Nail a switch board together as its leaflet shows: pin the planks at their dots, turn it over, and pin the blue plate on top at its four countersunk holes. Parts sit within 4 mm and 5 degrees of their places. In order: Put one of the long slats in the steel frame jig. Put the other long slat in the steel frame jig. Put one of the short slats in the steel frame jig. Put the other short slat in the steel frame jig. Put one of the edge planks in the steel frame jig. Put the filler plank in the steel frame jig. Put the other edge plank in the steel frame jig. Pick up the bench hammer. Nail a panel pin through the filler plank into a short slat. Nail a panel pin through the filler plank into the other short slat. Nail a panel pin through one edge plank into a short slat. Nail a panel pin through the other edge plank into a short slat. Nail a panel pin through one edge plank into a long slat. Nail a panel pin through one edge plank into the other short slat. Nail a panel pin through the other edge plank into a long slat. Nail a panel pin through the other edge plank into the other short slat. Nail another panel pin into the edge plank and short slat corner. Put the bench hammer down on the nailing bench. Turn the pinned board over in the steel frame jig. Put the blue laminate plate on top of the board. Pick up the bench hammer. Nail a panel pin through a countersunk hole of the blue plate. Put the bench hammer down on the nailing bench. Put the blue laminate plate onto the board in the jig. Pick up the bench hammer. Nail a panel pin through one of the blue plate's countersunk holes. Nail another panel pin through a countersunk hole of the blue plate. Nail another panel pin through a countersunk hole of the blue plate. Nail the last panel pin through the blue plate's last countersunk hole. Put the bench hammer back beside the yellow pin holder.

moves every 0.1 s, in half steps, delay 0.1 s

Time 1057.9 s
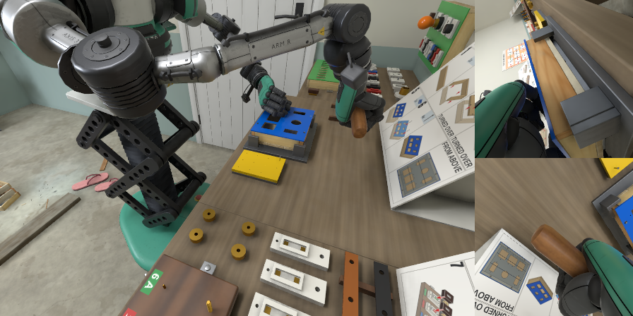C539 R570559348591541490463588529000t515564595i520541564m505541562r492537561l481532560e457528332 L536583407584534458545500590004t517467605i518439607m506457573r490459565l479461558e486547528

R489502506504502502500 L499464497500498500500t501499500i500503500m500500499r500500499l500500499
R481504509499506502500 L492450473500492496500m500500498r500500498l500499498
R471506511497508503500 L479456434498484490500m500500497
R465508515494508504500 L465476400496476485500t500499501i500499501m500500502r500500502l500500502
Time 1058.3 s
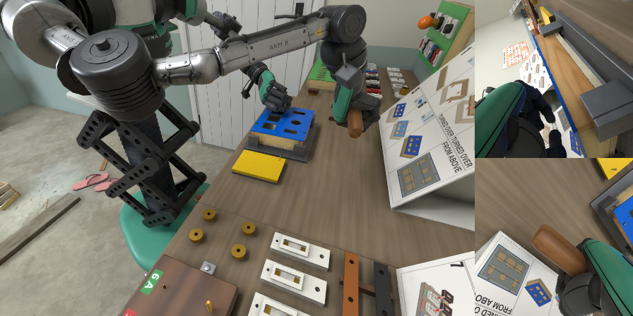C539 R569560349590542488463588528000t515564595i520541564m505541562r492537561l481532560e456529331 L536578406585534460543500591002t518466606i518441607m506457572r490459564l478461557e488545527

R460512517493508506500 L460492387496472485500m500500502r500500502l500500502
R457514518491508505500 L461500385496470483500i500499500r500500502e477612353
R459512519492508503500 L461502385496470483500m500499502r500500501l501500501e467592346
R462510518494508504500 L460510387496470485500e455574347
